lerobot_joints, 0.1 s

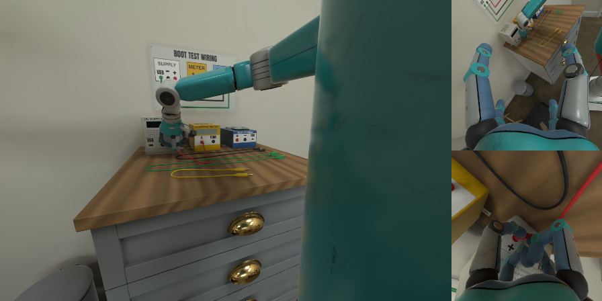R joints 80 70 -82 84 66 -68 -15, 609 -462 39, 42 -32 -85, 60 80 -1, 6, tips 0 -10 111, 13 0 73, 0 9 112, 1 0 72. L joints 87 58 -15 106 -68 86 -65, 383 128 428, 26 -79 -55, -87 -45 23, 126, tips 0 73 123, 73 0 123, 0 -73 123, -73 0 123. Torso joints 406. Base. Head -58 13. Camera 126 -78 156, 52 -83 -23, -85 -53 0
{"right_j1.pos": 79.8, "right_j2.pos": 69.9, "right_j3.pos": -82.1, "right_j4.pos": 83.6, "right_j5.pos": 66.3, "right_j6.pos": -68.2, "right_j7.pos": -14.6, "right_grip.pos": 4, "right_thumb_x.pos": 0.0, "right_thumb_y.pos": -10.4, "right_thumb_z.pos": 111.4, "right_index_x.pos": 12.8, "right_index_y.pos": 0.0, "right_index_z.pos": 72.6, "right_middle_x.pos": 0.0, "right_middle_y.pos": 8.6, "right_middle_z.pos": 111.5, "right_ring_x.pos": 1.1, "right_ring_y.pos": 0.0, "right_ring_z.pos": 72.4, "left_j1.pos": 86.9, "left_j2.pos": 58.0, "left_j3.pos": -15.0, "left_j4.pos": 105.8, "left_j5.pos": -68.4, "left_j6.pos": 85.6, "left_j7.pos": -64.8, "left_grip.pos": 100, "left_thumb_x.pos": 0.0, "left_thumb_y.pos": 72.7, "left_thumb_z.pos": 123.1, "left_index_x.pos": 72.8, "left_index_y.pos": 0.0, "left_index_z.pos": 123.1, "left_middle_x.pos": 0.0, "left_middle_y.pos": -72.8, "left_middle_z.pos": 123.1, "left_ring_x.pos": -72.8, "left_ring_y.pos": 0.0, "left_ring_z.pos": 123.1, "t1.pos": 406.2, "forward.pos": 0.0, "left.pos": 0.0, "turn_left.pos": 0.0, "pan.pos": -57.9, "tilt.pos": 13.2}

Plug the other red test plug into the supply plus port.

{"right_j1.pos": 79.7, "right_j2.pos": 69.1, "right_j3.pos": -82.0, "right_j4.pos": 81.1, "right_j5.pos": 66.5, "right_j6.pos": -67.4, "right_j7.pos": -16.2, "right_grip.pos": 0, "right_thumb_x.pos": 0.0, "right_thumb_y.pos": 7.0, "right_thumb_z.pos": 95.1, "right_index_x.pos": 75.0, "right_index_y.pos": 0.0, "right_index_z.pos": 121.4, "right_middle_x.pos": 0.0, "right_middle_y.pos": -14.1, "right_middle_z.pos": 88.6, "right_ring_x.pos": 9.3, "right_ring_y.pos": 0.0, "right_ring_z.pos": 69.0, "left_j1.pos": 87.0, "left_j2.pos": 57.8, "left_j3.pos": -15.1, "left_j4.pos": 105.6, "left_j5.pos": -68.6, "left_j6.pos": 85.6, "left_j7.pos": -64.9, "left_grip.pos": 100, "left_thumb_x.pos": 0.0, "left_thumb_y.pos": 72.7, "left_thumb_z.pos": 123.1, "left_index_x.pos": 72.8, "left_index_y.pos": 0.0, "left_index_z.pos": 123.1, "left_middle_x.pos": 0.0, "left_middle_y.pos": -72.8, "left_middle_z.pos": 123.1, "left_ring_x.pos": -72.8, "left_ring_y.pos": 0.0, "left_ring_z.pos": 123.1, "t1.pos": 406.2, "forward.pos": 0.0, "left.pos": 0.0, "turn_left.pos": 0.0, "pan.pos": -57.9, "tilt.pos": 13.2}
